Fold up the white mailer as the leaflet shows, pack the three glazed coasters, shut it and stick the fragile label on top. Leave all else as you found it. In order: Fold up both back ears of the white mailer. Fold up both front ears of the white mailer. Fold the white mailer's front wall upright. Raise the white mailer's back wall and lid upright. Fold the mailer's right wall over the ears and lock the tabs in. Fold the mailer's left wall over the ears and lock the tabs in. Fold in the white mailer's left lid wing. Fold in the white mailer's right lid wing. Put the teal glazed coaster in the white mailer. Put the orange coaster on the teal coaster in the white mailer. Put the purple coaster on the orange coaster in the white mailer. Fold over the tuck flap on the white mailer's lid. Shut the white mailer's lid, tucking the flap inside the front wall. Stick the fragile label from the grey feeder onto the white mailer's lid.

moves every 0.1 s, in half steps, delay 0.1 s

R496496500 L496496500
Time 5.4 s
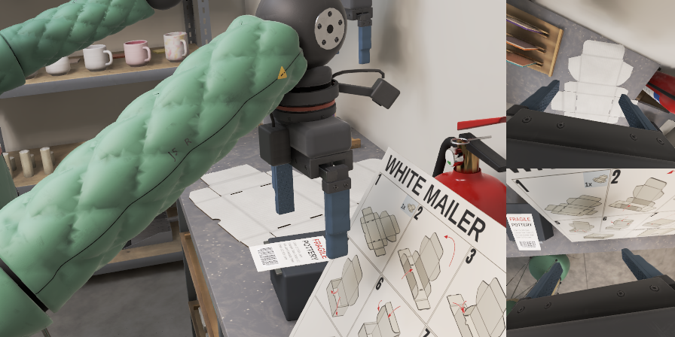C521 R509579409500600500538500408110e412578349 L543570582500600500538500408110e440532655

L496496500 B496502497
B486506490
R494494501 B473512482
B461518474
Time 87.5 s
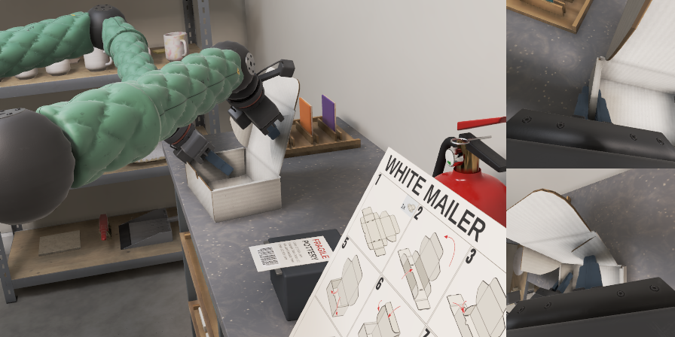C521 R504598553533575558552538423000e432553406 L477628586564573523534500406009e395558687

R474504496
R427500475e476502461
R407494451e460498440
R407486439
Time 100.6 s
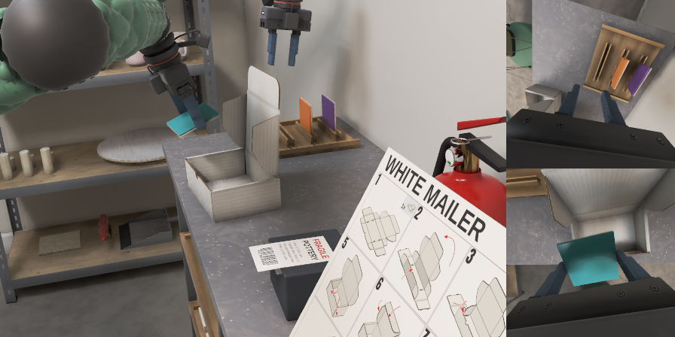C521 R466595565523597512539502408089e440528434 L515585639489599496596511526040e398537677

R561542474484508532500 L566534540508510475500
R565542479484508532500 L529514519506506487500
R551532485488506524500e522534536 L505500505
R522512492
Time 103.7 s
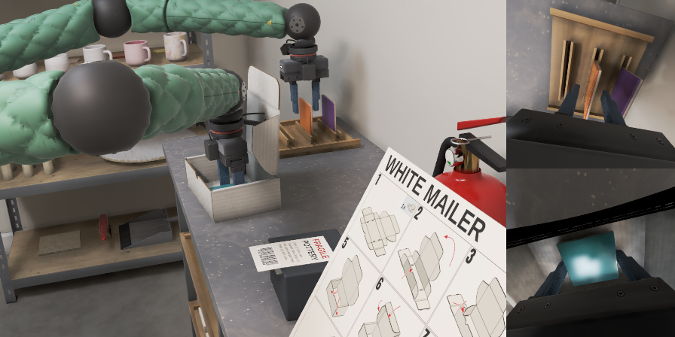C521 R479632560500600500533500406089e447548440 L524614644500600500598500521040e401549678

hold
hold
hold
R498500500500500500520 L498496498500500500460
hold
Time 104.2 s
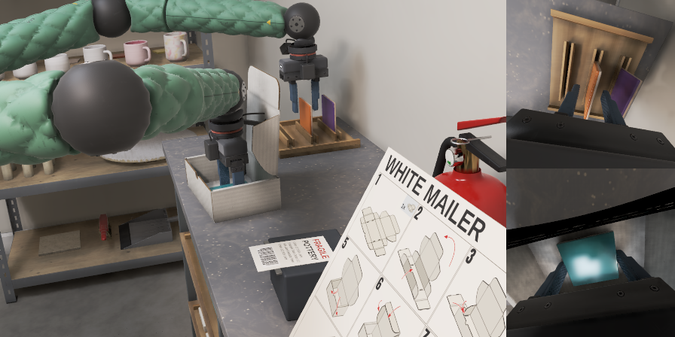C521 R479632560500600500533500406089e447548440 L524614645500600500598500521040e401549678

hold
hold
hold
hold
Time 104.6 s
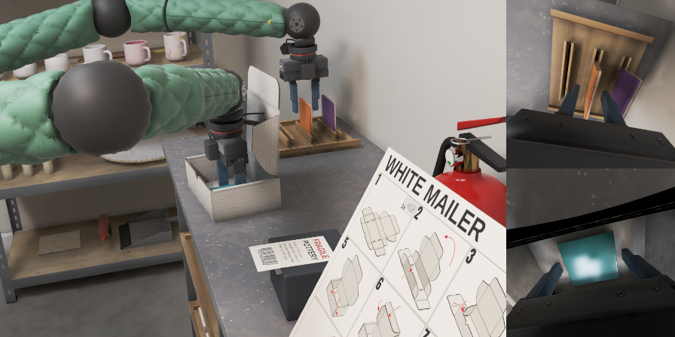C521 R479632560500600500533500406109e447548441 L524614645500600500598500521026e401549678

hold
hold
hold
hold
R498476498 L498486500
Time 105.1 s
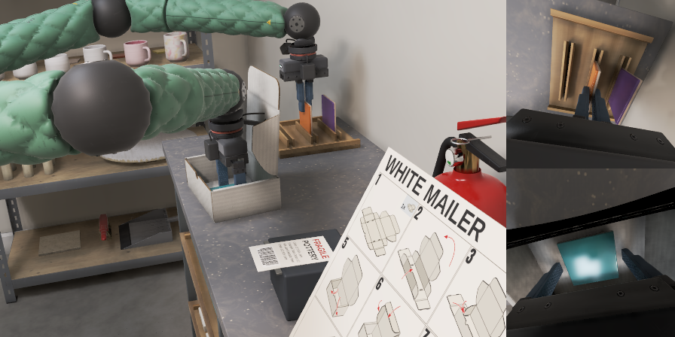C521 R479632560500600500533500406109e447548441 L524614645500600500598500521007e401549678

R498434498e497476506 L498468500
R496398499e491454503 L494436497
R490390500501500496500 L487404494500498502500
R480396501504498490500 L467400482497496508500
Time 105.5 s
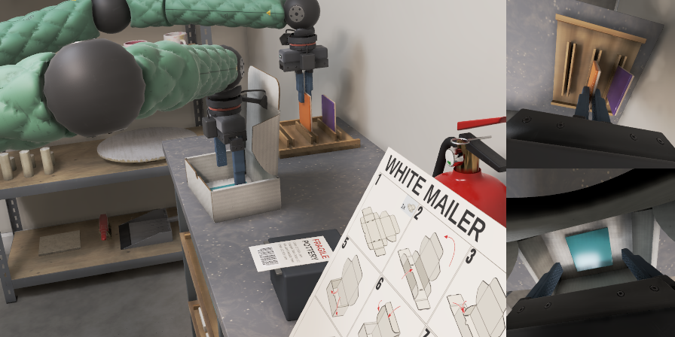C521 R479614560501600500533500406109e445539439 L523602645499600500598501522007e400543678

R461408503509496481500 L439420463493492517500
R450424510513494474500e482464477 L417446449492488523500
R446430521516494468500e482460485 L405452441489486527500e493488505
R447436536516492468500 L401458440489486529500e493494507
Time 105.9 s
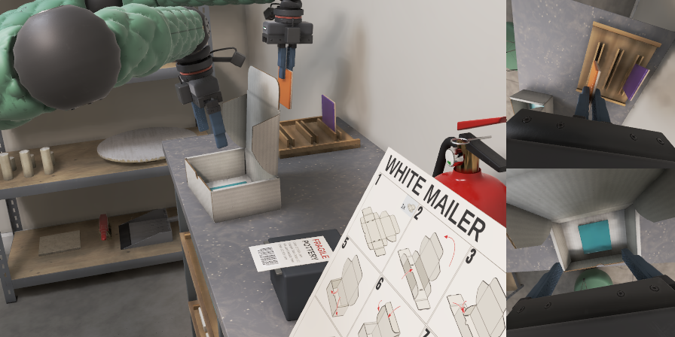C521 R469596563520598510537502407109e440528433 L507588635485599493594516529007e395537682

R453442547516492468500 L402460442489488531500e493496505
R459444560516492468500 L402462442489488531500
R464444567514494468500 L402460442489486529500
R463442571514492468500 L401458440489486529500
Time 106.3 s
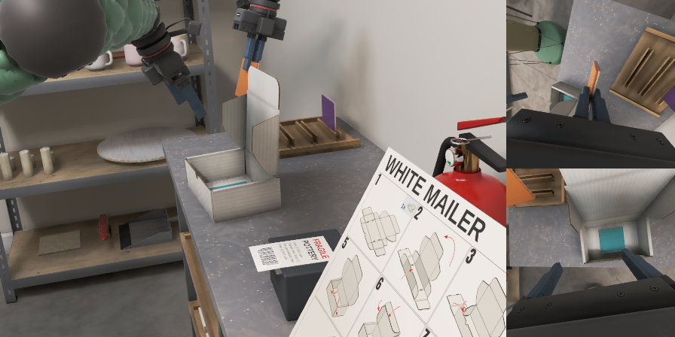C521 R460584575542588522543502410109e438520439 L486580623466593483585538536007e389535687

R463442571516492468500e503472551 L403458441487486528500e490502512
R465440571518492469500e501470553 L401458438487486530500e488500512
R463440571516492468500e502474557 L403456439489486529500e488502512
R474452569514494468500e506486560 L425466453492488523500e494506509
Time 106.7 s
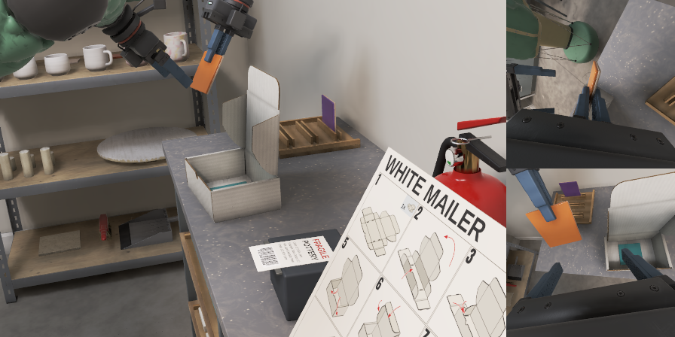C521 R453572591559573534548501412109e438512450 L465571610451582471572557540007e384533692

R496472570513494472500e511500563 L462482475
R514498557509496481500e517516552
R524514535e519524534 L501500496500500502500
R526520517502498498500e515526517
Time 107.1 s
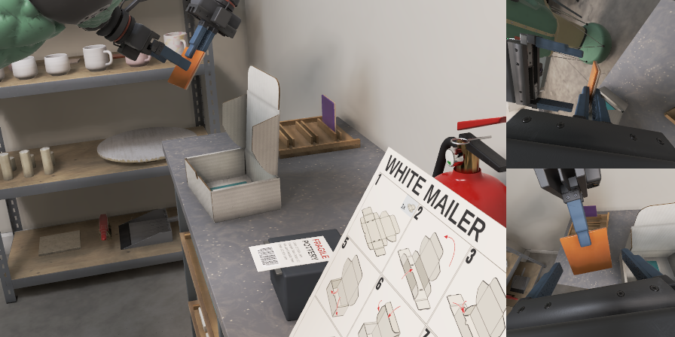C521 R454570603568562539551499414109e439511459 L461569608447579469568561541007e383533693

R524520512
R517514507
R506506503
hold
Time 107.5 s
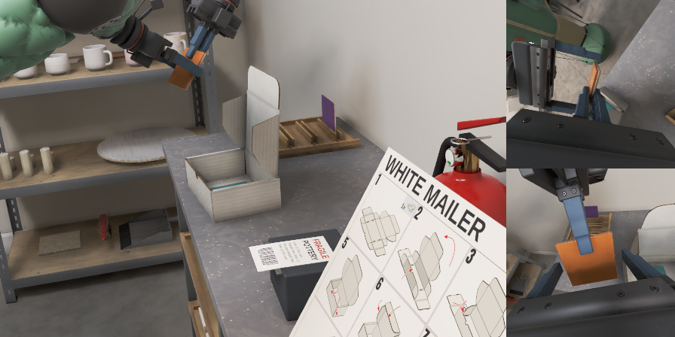C521 R459574606568562540551500414109e441515462 L460569607447579469568561541007e383533693

hold
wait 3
R499498496 L499496496
hold
L499496496
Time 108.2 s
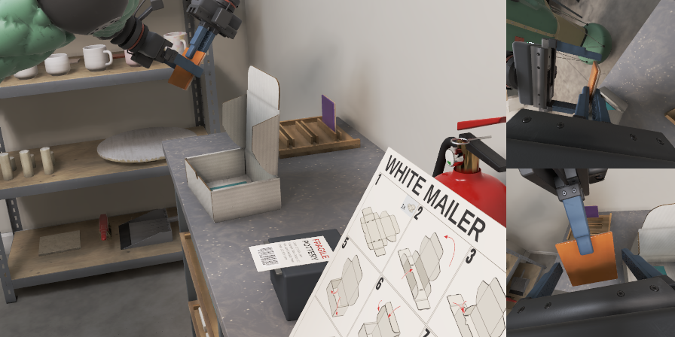C521 R459574606568562540551500414109e441515462 L461570607447579469568561541007e383533692

hold
hold
R498496498500500500470
hold
hold
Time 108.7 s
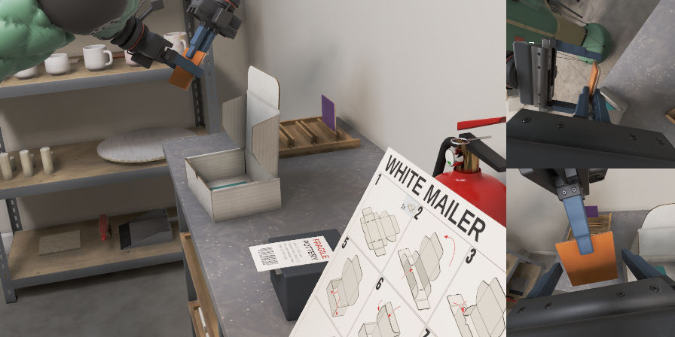C521 R459574606568562540551500414093e441515462 L461570607447579469568561541007e383533692

hold
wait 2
L498498500500500500533
hold
hold
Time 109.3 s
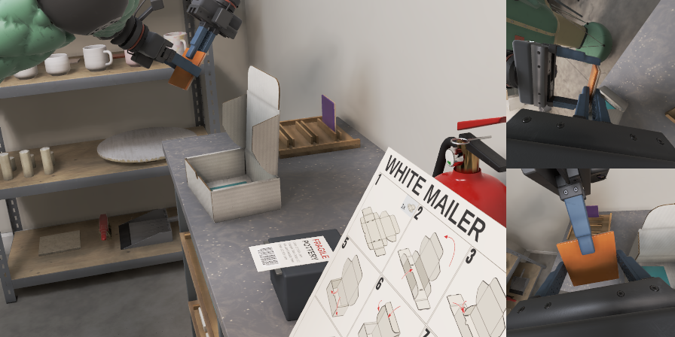C521 R459574606567562540552500414089e441515462 L461570607447579468568562541020e383533693

hold
hold
hold
L511478504
L533444518
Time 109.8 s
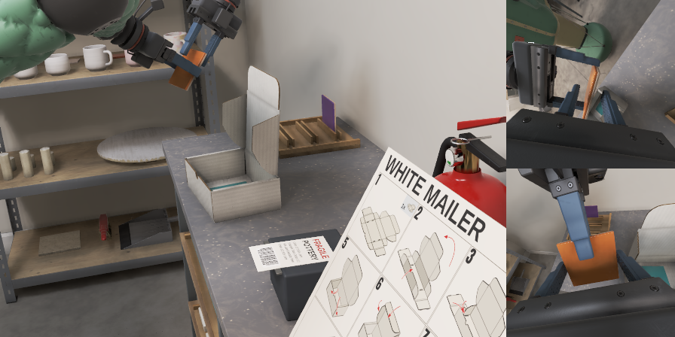C521 R459574606568562540551500414089e441515462 L461570607447579468568562540040e383533693

R493496481499502504500 L558444530503504494500
R488496449494504513500 L576482540506508487500e542496455
R493504426490506523500 L588516544507510481500e545500453
R506520416487506528500 L592532544510512477500e539488450
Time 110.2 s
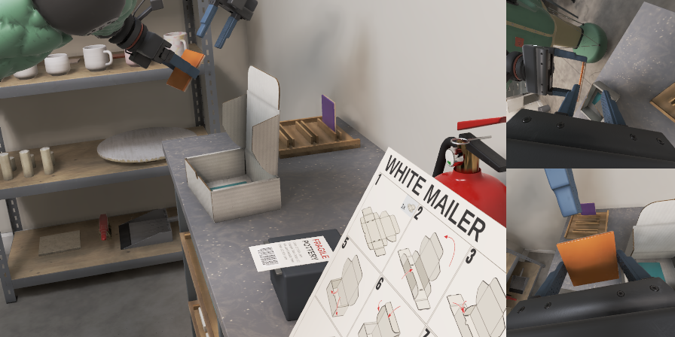C521 R458575599564567537550500413089e440514454 L475563615451583472573556539040e389530685

R517532416484506532500 L591540546510512475500e541492450
R519536416484508534500 L589540548510512475500e542510455
R519538416484508534500 L591542550511512473500e549522454
R519540416486508534500 L593542551511512473500e549526452
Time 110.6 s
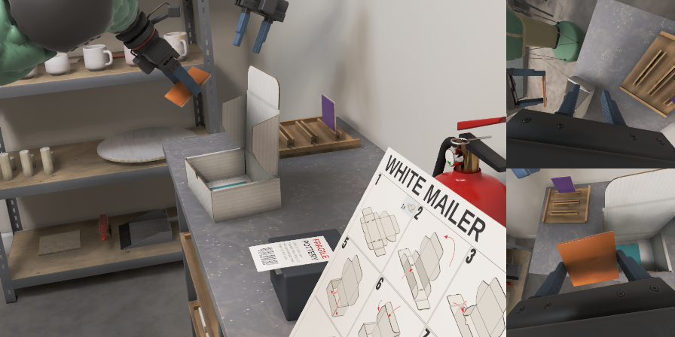C521 R461582581548584526545502411089e438519441 L495571626464591481584541536040e396529677

R522542421486508534500 L593540547511512473500
R526542431484508532500 L593540547513512474500
R534546445484508532500 L593542549513512474500
R541548460484508532500e518540511 L591540548511512473500
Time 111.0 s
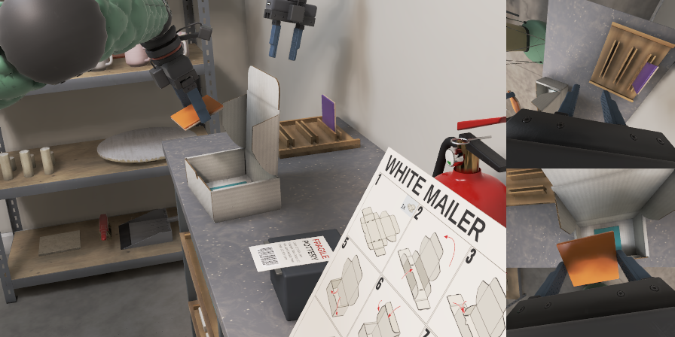C521 R466591567529594515540502408089e438525434 L513579635478597489592524531040e401532671

R548552472484508534500e523540528 L593540551511514473500
R552550483484508532500 L591540548510512475500
R542540489488506524500 L571530537510510479500
R521516496 L531514518
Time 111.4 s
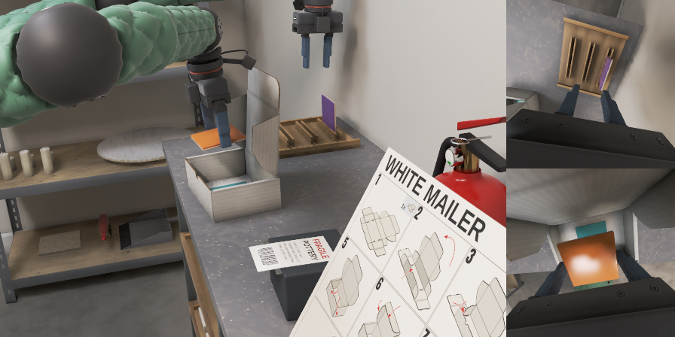C521 R477602560505600503534501406089e442532437 L534588645495600497597506523040e410538661

hold
hold
R496494499500500500500
hold
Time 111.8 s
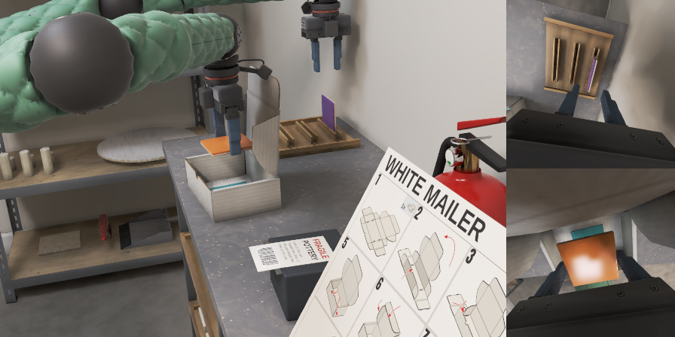C521 R479605560501600500533500405089e443534439 L538589648500600500598501521040e411539660

R502524500 L500524498
R502562502e515538517 L500562500
R500590502e519550520 L500584502500498498500
R500600502500500500500e519558518 L500580502
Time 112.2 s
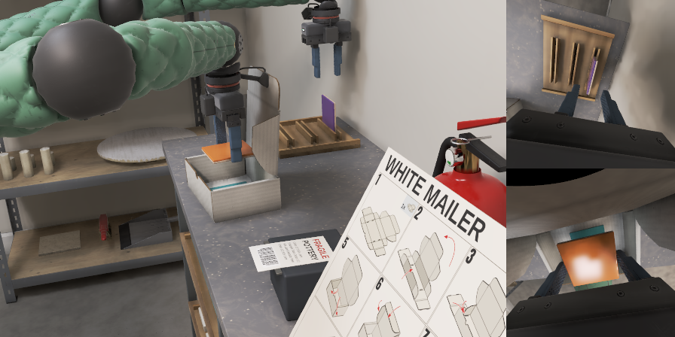C521 R480614560500600500533500405089e445539440 L539599648500600500598500521040e411545661

R498580502e516552515 L498562500
R496548499e511534516 L494554497
R496520497e508522514 L494538497
R496506497 L496516499
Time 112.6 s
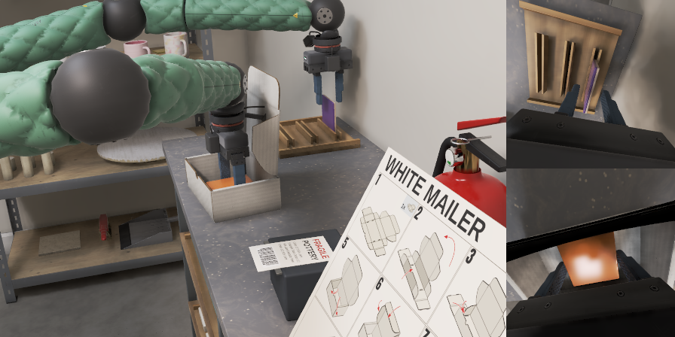C521 R480629560500600500533500405089e447545441 L539613648500600500598500522040e411550663

R498502500
hold
hold
hold
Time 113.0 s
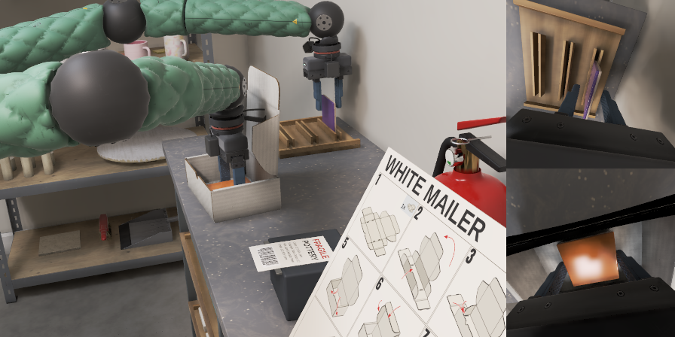C521 R480630560500600500533500405089e447545441 L539614648500600500598500522040e411551663

hold
L496496499
R498502500500500500520 L496496499500500500460
hold
hold
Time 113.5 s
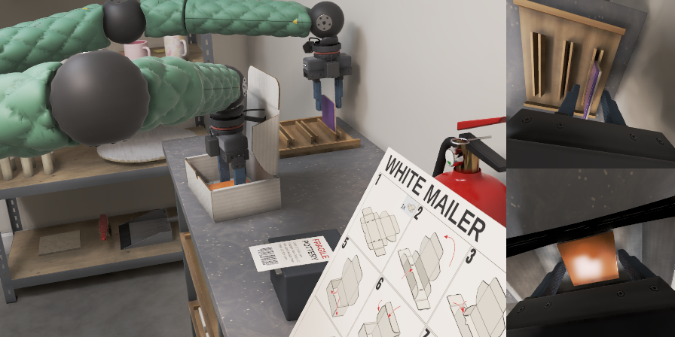C521 R480630560500600500533500405109e447545441 L539614648500600500598500522039e411551663

hold
hold
hold
R498490498 L496492499
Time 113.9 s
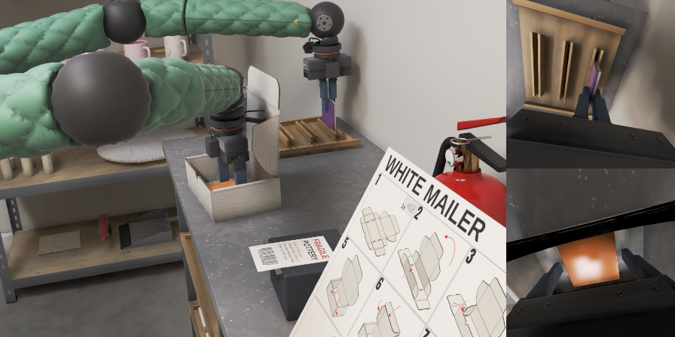C521 R480630560500600500533500405109e447545441 L539614648500600500598500522008e411551663

R498454498 L498476500
R496414499 L496454497
R491394503502498498500e492462501 L493426495
R483396505503498492500e490458500 L485408493500500502500
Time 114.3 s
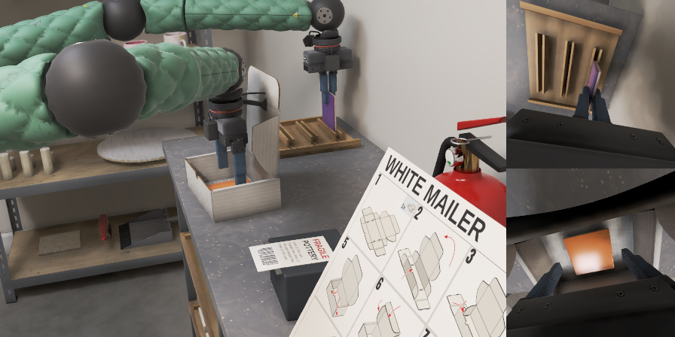C521 R479616560500600501533501406109e445539439 L539606648500600500598500522008e411546663

R465412512507496483500e489462496 L461414481496496510500
R450426522510494475500e487466492 L435436466495492515500e494476499
R444438531513494470500e489468494 L418454459493490519500e483480513
R447442537516494468500e489470502 L409464454492490521500
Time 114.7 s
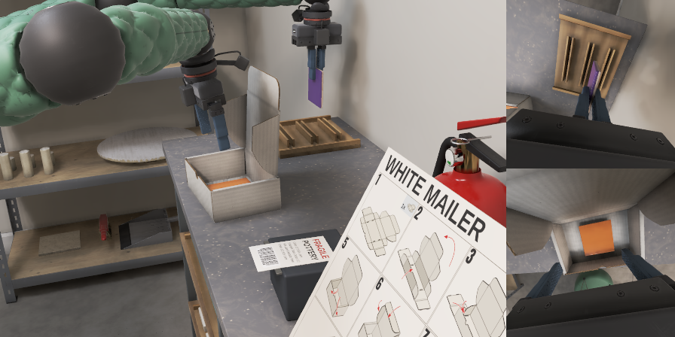C521 R470599565517598508537501407109e441528437 L527592642491600496596509526008e405537668

R451442546516492468500e494472513 L407470453490490523500
R458442554515492470500e498472524 L409470452490490523500
R463442559515492470500 L409468452492490523500
R467442561514492468500 L407470451492490521500
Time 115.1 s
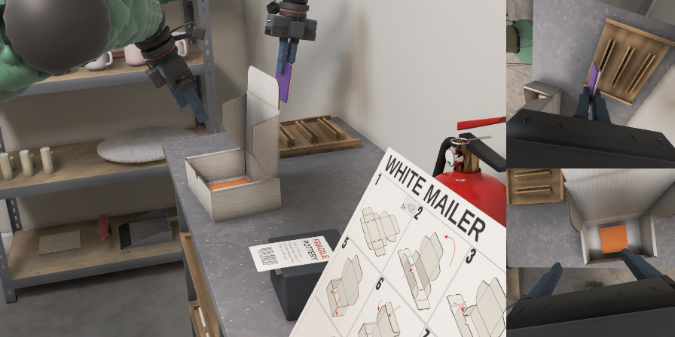C521 R461587576539590520542502409109e439520440 L507585632476597489591526532008e398533676

R464440565514492468500 L405468449490488523500
R464438565516494468500e498472546 L405466451490488523500e484500522
R465440563516494468500e498472548 L407466449490490523500e485498516
R469442562516492468500e499478551 L407466449492490523500e485500518
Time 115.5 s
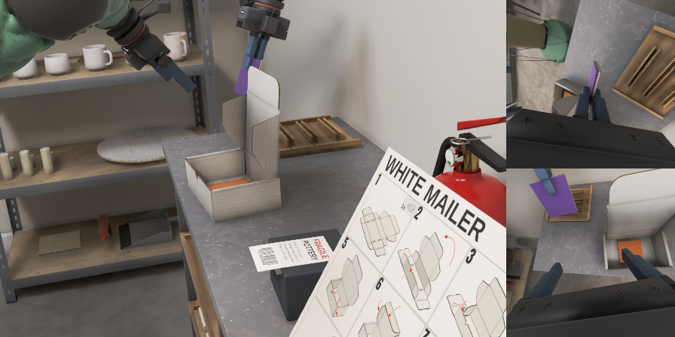C521 R455576589555577531547501412109e438513447 L489580622465592482584540536008e393532682

R487460563513492472500e507492552 L409468450492490523500e485504518
R506482562512494478500e515508555 L410466448490490521500e485504518
R519506544506498487500 L411468450490490523500e483502517
R525516523 L415468453492490521500
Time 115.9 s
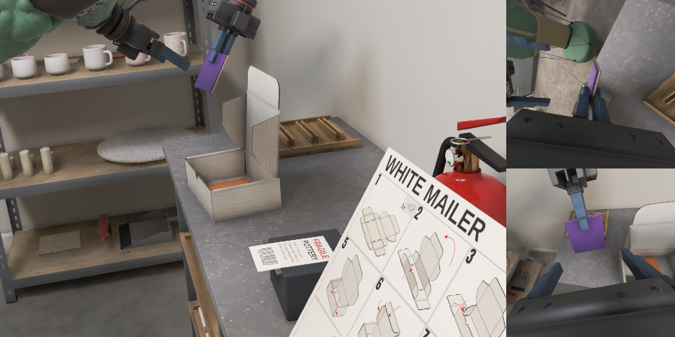C521 R454570603567563539551499414109e438510460 L468572611451583472573556539008e384529689

R524522512 L447478468496494513500
R523520510 L480490486
R513512504
R504502501
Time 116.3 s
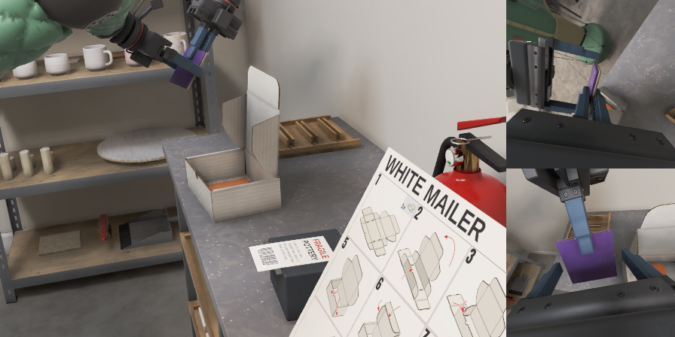C521 R459575606568562539551499414109e441513463 L461570607447579469568561540008e382529691

hold
hold
hold
hold
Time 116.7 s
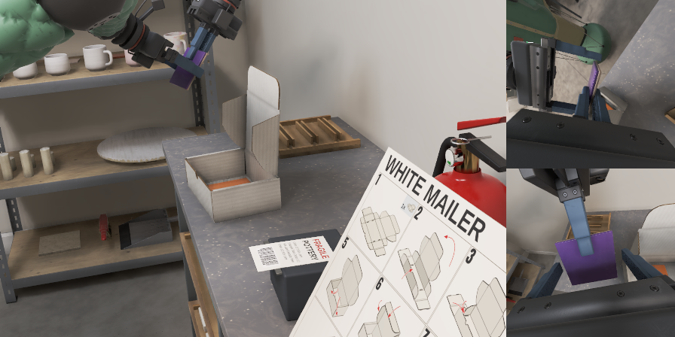C521 R459575606568562540551499414109e441513463 L461570607447579469568561540008e382529691

R498498498502500500470
hold
hold
hold
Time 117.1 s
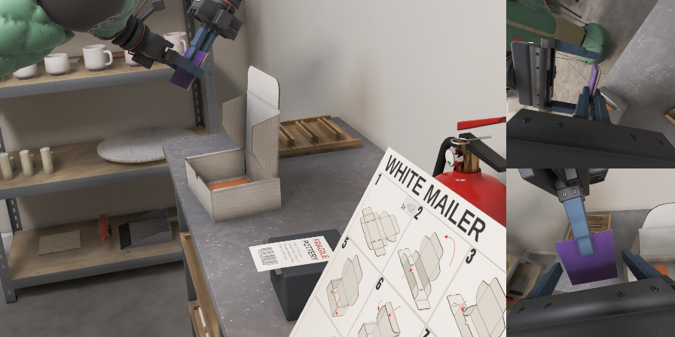C521 R459575606568562540551500414109e441514463 L461570607447579469568561540008e382529691

hold
hold
hold
hold
L498496500
